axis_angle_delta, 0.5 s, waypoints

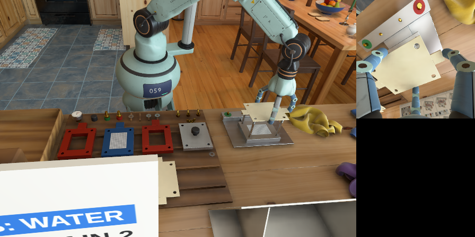R 495 315 129, -1 1 -100, 96 27 0, 124, tips 0 -72 147, 59 34 147, -60 35 147. Base. Camera 1040 -329 681, -70 32 -63, 38 92 5

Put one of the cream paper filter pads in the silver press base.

position: 0.0 0.0 -1.4; rotation: 0.52 0.18 -0.83 0.5; gripper: 10.9; thumb: 0.0 0.3 0.1; index: -0.4 -0.2 0.1; middle: 0.4 -0.3 0.1
base: 0.0 0.0 0.0
